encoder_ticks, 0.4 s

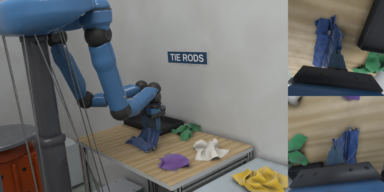R joints -21 9 93 0 -102 -68, 465 -67 964, 0 0 -100, -100 2 0, 2. L joints -23 11 90 0 -101 -68, 470 47 964, 0 0 -100, 100 -2 0, 2. Torso joints 845. Base. Camera -632 -1452 1544, 58 78 -22, 79 -61 -9
1807,2156,3101,2045,885,1276,2,1783,2174,3077,2050,897,1277,2,845,0,0,2048

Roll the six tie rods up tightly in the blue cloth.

1820,2192,3021,2045,929,1263,5,1796,2210,2995,2050,943,1263,3,845,0,0,2048
